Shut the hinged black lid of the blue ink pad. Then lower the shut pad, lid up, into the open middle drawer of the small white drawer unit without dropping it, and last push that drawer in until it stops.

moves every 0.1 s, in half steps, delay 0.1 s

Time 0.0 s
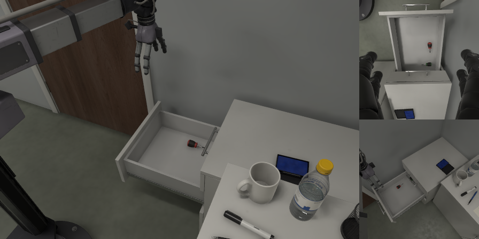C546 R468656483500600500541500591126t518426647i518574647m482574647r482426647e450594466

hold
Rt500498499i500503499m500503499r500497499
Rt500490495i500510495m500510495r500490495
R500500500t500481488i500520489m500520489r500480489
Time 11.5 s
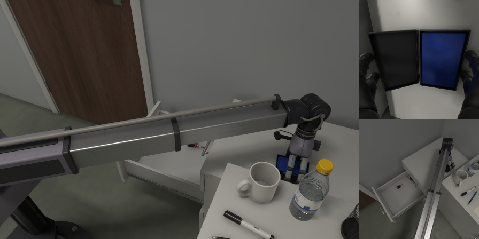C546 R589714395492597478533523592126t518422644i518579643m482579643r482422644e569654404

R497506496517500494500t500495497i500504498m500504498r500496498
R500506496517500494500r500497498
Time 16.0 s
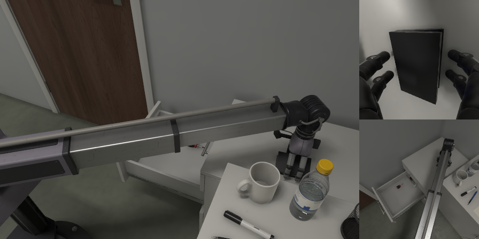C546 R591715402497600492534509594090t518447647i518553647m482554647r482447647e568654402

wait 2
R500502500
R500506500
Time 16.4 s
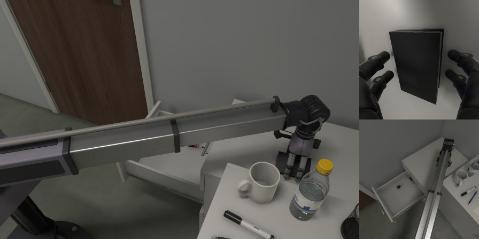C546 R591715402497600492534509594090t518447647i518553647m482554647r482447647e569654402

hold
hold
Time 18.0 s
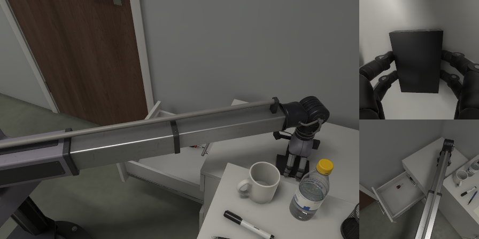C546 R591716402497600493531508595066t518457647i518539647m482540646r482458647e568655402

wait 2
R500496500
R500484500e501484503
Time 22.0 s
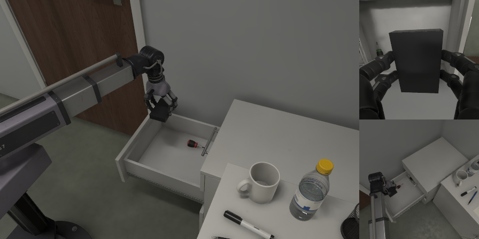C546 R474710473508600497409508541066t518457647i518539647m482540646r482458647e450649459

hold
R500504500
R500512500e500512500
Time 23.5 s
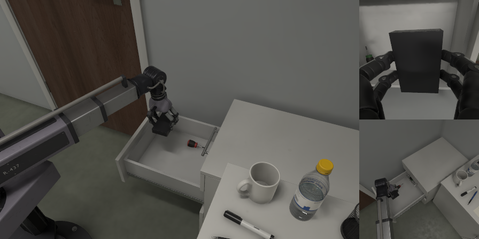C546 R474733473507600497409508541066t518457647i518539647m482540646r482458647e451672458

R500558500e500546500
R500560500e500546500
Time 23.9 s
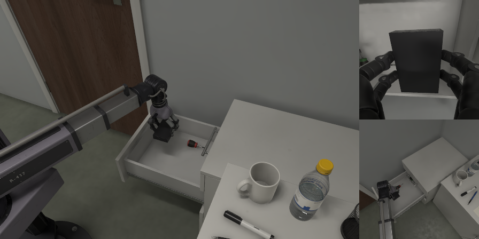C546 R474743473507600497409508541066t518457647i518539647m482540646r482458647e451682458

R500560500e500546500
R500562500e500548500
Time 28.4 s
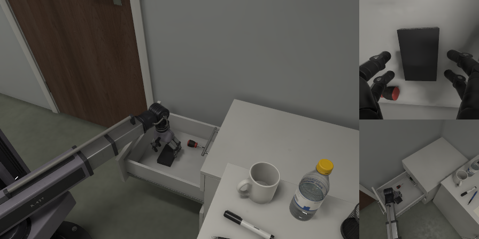C546 R474779473508600497409509541087t518448647i518552647m482551646r482448647e451718459

R500442500e500454500
R500440500e500454500
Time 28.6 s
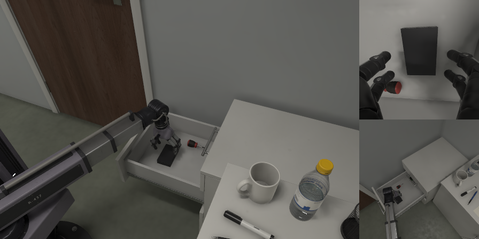C546 R474774473508600496409509541087t518448647i518552647m482551646r482448647e450713459

R500440500e500454500
R500440500e500452500
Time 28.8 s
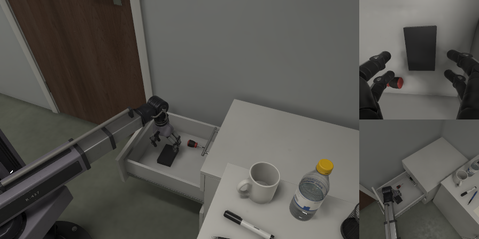C546 R474769473508600496409509541087t518448647i518552647m482551646r482448647e450708459

R500438500e500452500
R500442500e500454500
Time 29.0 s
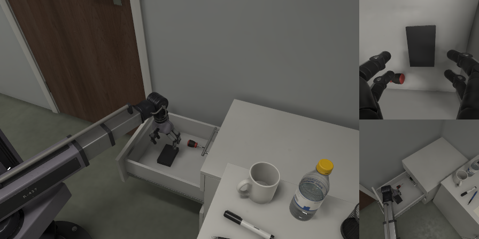C546 R474764473508600496409509541087t518448647i518552647m482551646r482448647e450703459

R500444500e500454500
R500450500e500454500
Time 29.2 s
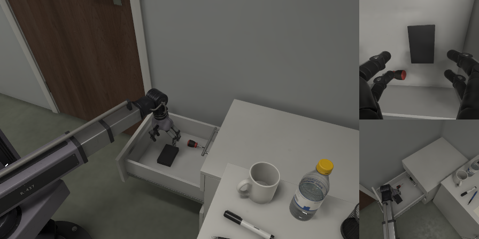C546 R474759473508600496409509541087t518448647i518552647m482551646r482448647e450698459

R500462500e501462498
R500480500
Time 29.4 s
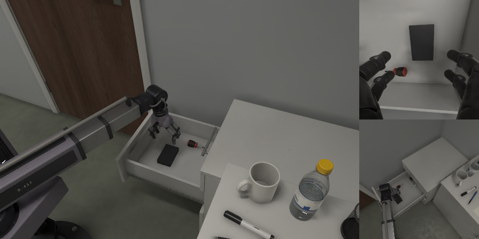C546 R474754473508600497409508541087t518448647i518552647m482551646r482448647e451693459

hold
hold
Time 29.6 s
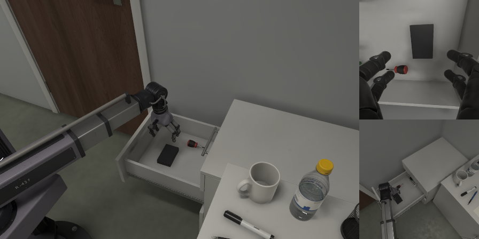C546 R474751473507600497409508541087t518448647i518552647m482551646r482448647e451690459

R482502508t500496500i500504500m500504500r500496500
R461500517t500491500i500509500m500510500r500491500
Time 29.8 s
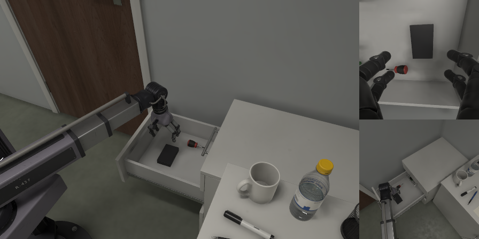C546 R474751473507600497409508541087t518448647i518552647m482551646r482448647e451690459

R440500526501500503500t500486500i500514500m500514500r500486500
R430500532t500484500i500517500m500517500r500483500
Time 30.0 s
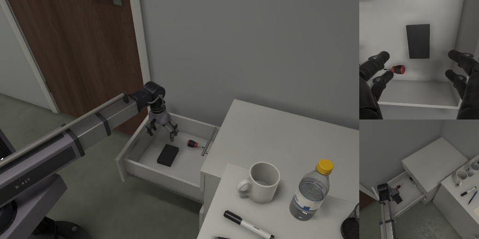C546 R470752475507600497409508540095t518444647i518555647m482555646r482445647e447690460

R418502539503500504500t500483498i500518498m500518498r500482498
R410502541503500504500t500483494i500518494m500518494r500483494
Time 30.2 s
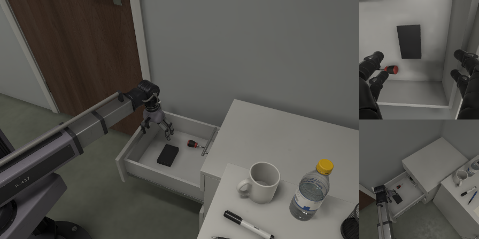C546 R463752478506600497409507541116t518434647i518566647m482566647r482434647e442690462

R409500540t500484491i500517491m500517491r500483491
R409500540503500504500t500483489i500516489m500516489r500484489
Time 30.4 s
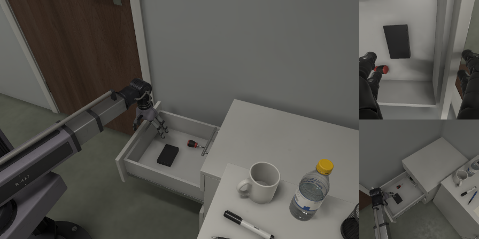C546 R454752482505600498409506541126t518423645i518577645m482577645r482423645e434690465

R408500542502500505500r500488492
R408500542502500505500
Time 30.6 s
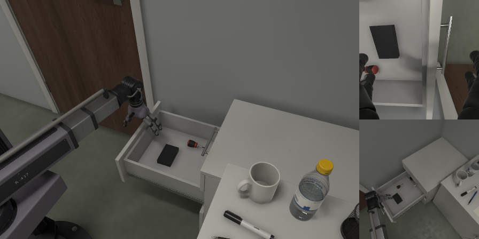C546 R444752486505600498409505541126t518413638i518587639m482587639r482413639e426690468

R410500541t500499498i500503498
R409500540503500504500t500501500
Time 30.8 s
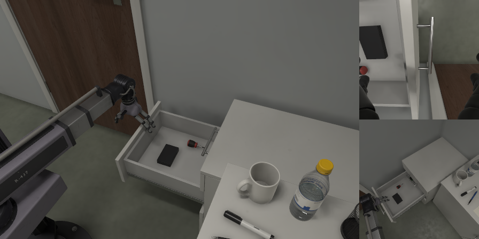C546 R435752491503600498409503541126t518406634i518592635m482592635r482408635e419690471

R418500536
R427500532503500504500
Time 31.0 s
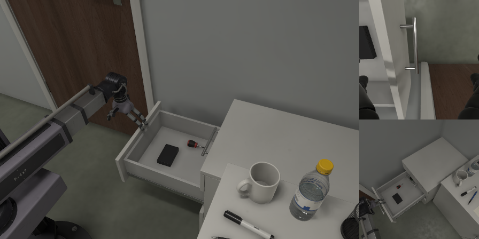C546 R425752495502600499409503541126t518407634i518593634m482591635r482407634e411690474

R440500529
R453500522501500503500
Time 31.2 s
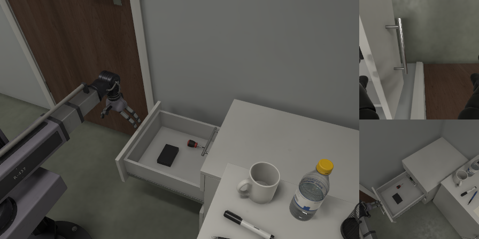C546 R417752498502600500409502541126t518407634i518593634m482591635r482407634e404690477

R475500511
hold
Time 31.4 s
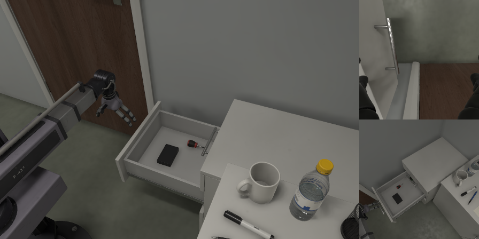C546 R412752501501600500409501541126t518407634i518593634m482591635r482407634e400690479

hold
hold
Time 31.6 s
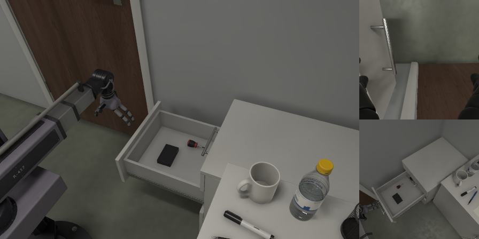C546 R411752501501600500409501541126t518407634i518593634m482591635r482407634e400690479

R500504500
R500516500e503516499
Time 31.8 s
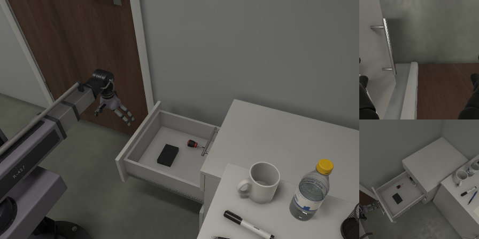C546 R411752501500600500409500541126t518407634i518593634m482591635r482407634e400690479

R500534500e502532501
R500550500e502544501
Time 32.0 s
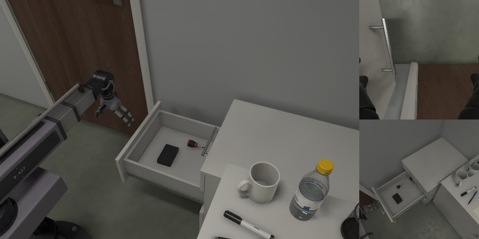C546 R411754501500600500409500541126t518407634i518593634m482591635r482407634e400692479

R500558500e502548501
R500560500e502546501
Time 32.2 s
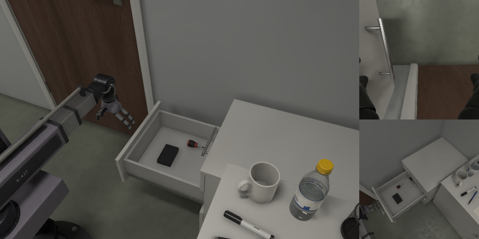C546 R411759501500600500409500541126t518407634i518593634m482591635r482407634e400696479

R500560500e502546501
R500554500e502546501
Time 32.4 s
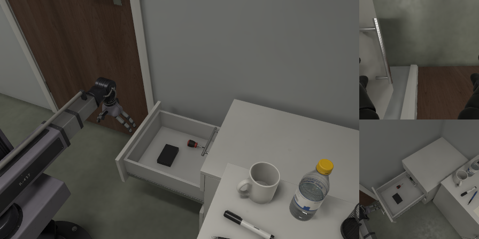C546 R411764501500600500409500541126t518407634i518593634m482591635r482407634e400701479

R500540500e502540501
hold
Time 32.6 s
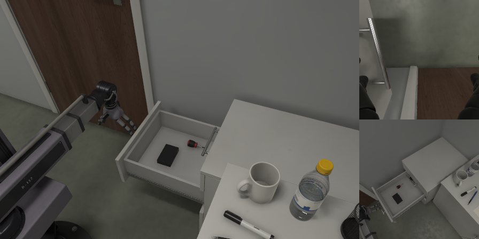C546 R411769501500600500409500541126t518407634i518593634m482591635r482407634e400706479

hold
hold
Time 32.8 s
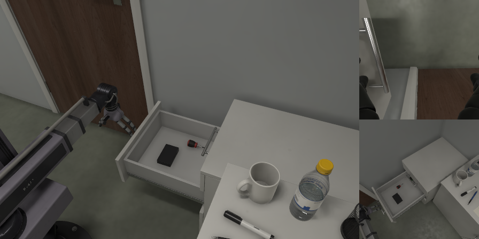C546 R411771501500600500409500541126t518407634i518593634m482591635r482407634e400709479

hold
hold
R512500495
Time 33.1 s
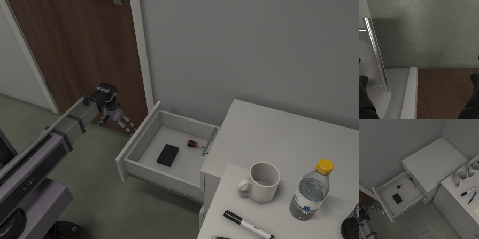C546 R411770501500600500409500541126t518407634i518593634m482591635r482407634e400709479

R525500489
R534500485
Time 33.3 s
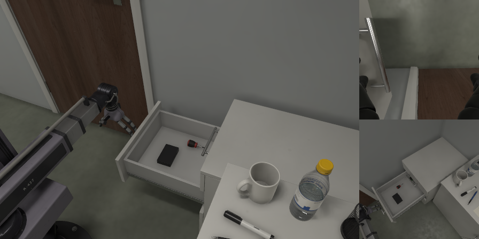C546 R413770501500600500409500541126t518407634i518593634m482591635r482407634e400709479

R537500484
R546500480
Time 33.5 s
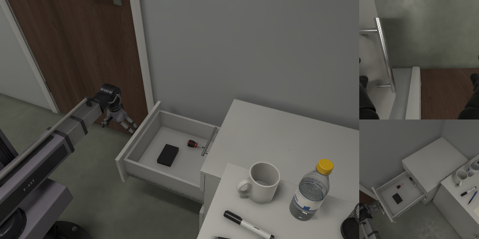C546 R416770499500600500409500541126t518407634i518593634m482591635r482407635e403709477

R561500472500500500500
R580500464t500496498r500496497
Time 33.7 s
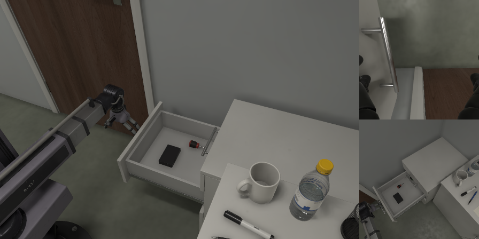C546 R421770497500600500409500541126t518410636i518593634m482591635r482410636e407709476

R591500460r500496497
R598500456t500495497r500495496
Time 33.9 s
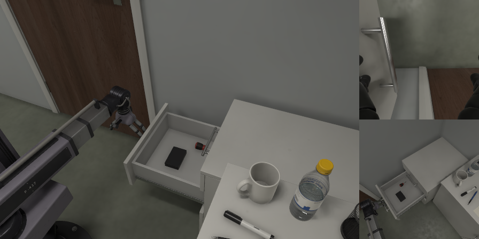C546 R429770493500600500409500541126t518410636i518593634m482591635r482410636e413709473

R601500455
R602500454t500495496r500495496
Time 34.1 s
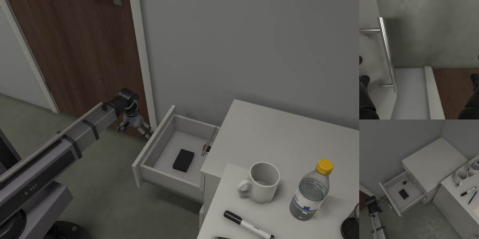C546 R438770489500600500409499541126t518409635i518593634m482591635r482409635e421709470

R602500454r500495497
R599500455t500495496r500494497
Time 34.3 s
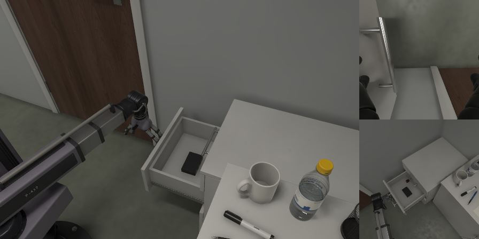C546 R449770484499600500409499541126t518409635i518593634m482591635r482409635e430709466

R598500456
R598500456
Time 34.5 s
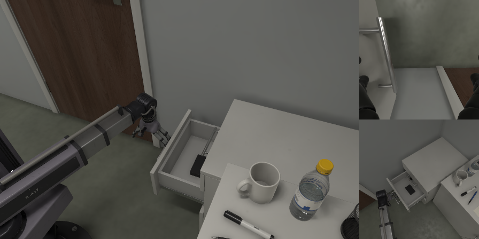C546 R459770480499600501409499541126t519408634i518593634m482591635r482408635e439709463

R598500456t500496497r500495496
R599500455
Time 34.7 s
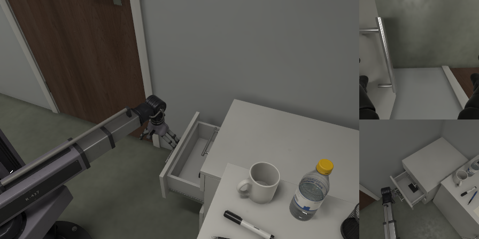C546 R468770476499600501409499541126t519407633i518593634m482591635r482407635e448709459

R599500455
R598500456t500496498
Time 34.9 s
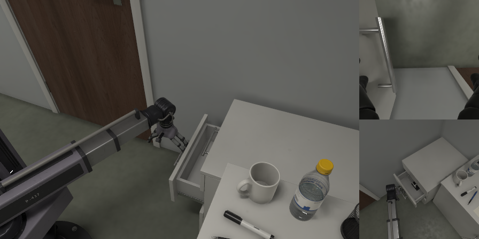C546 R478770471499600501409499541126t518406633i518593634m482591635r482407634e457709456

R598500456
R591500460
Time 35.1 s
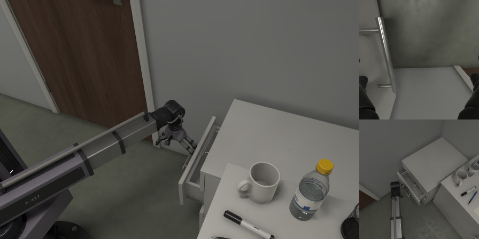C546 R488770467499600500409499541126t519407633i518593634m482591635r482407634e466709453

R580500464
R567500471
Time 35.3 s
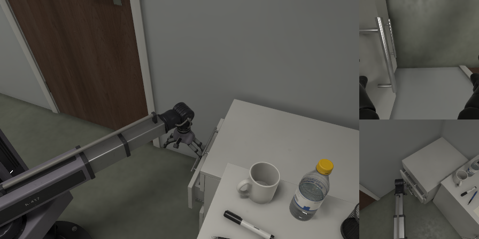C546 R497770463499600500409499541126t519406633i518593634m482591635r482406634e475709449

R554500477t500497498
R539500483t500498499r500498499
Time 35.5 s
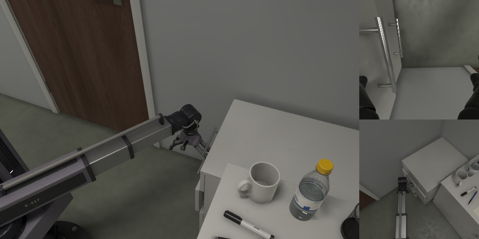C546 R504770460499600500409499541126t519406633i518593634m482591635r482406634e482709447

R525500489r500500499
R512500495t500501500r500501500
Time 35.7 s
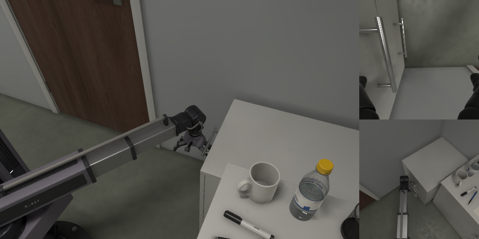C546 R507770458500600500409499541126t519406633i518593634m482591635r482406634e486709446

Rt500499499
Rr500497499
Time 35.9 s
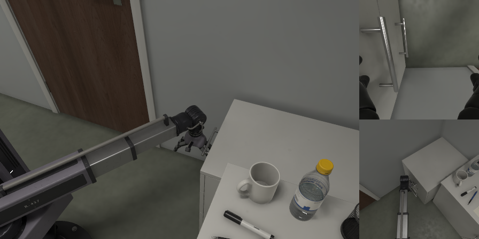C546 R508770458500600500409500541126t519409635i518593634m482591635r482410635e486709445

Rt500495497
Rr500495498
Rr500495497
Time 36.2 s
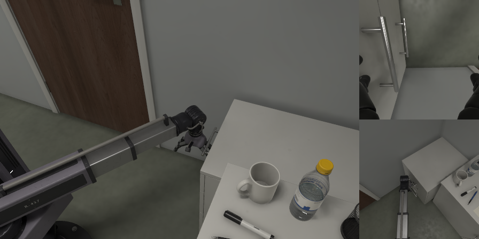C546 R508770458501600500409501541126t519409635i518593634m482591635r482410636e486709445

R501500498t499494496r500494496
R488500505
R473500512t499493495r500494495
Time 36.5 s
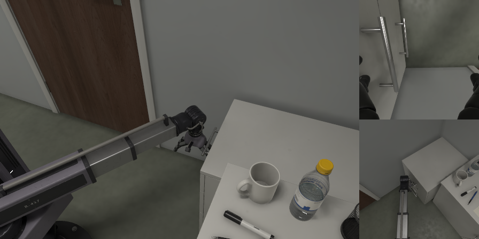C546 R508770458501600500409501541126t518409635i518593634m482591635r482409636e486709445

R456500521t500496497r500497497
R444500526t501502501r500501500
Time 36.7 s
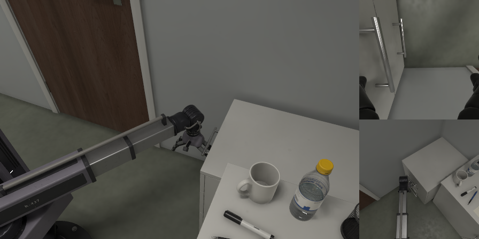C546 R505770460500600500409500541126t518403631i518593634m482591635r482406633e484709446

R439500528t501504503r500501500
R442500525
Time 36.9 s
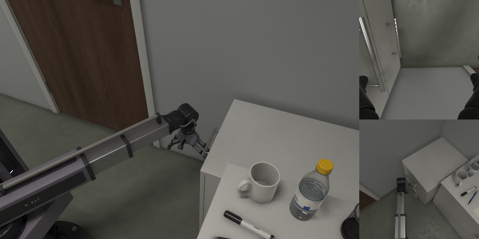C546 R499770462500600500409500541126t518404632i518593634m482591635r482407634e479709448

R452500521r500499500
R463500516
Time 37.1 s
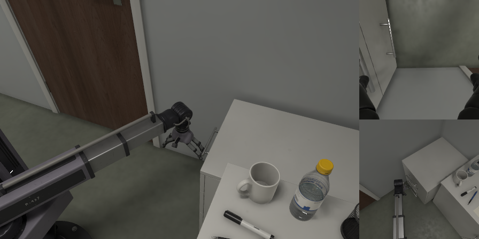C546 R493770465500600500409500541126t519407634i518593634m482591635r482408635e473709450

R481500510
R494500503
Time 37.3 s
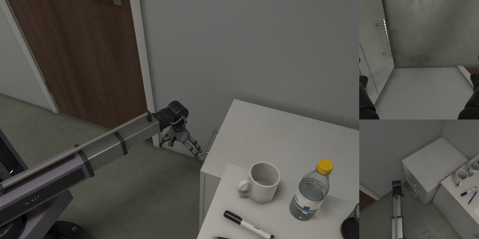C546 R489770466500600500409500541126t519407634i518593634m482591635r482407634e469709451

hold
hold
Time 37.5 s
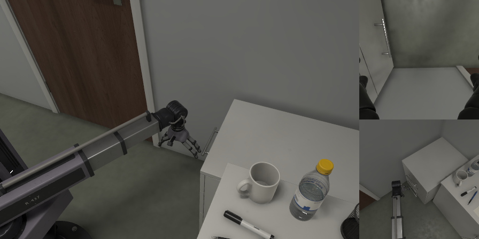C546 R489770467500600500409500541126t519407634i518593634m482591635r482407634e469709452

hold
hold
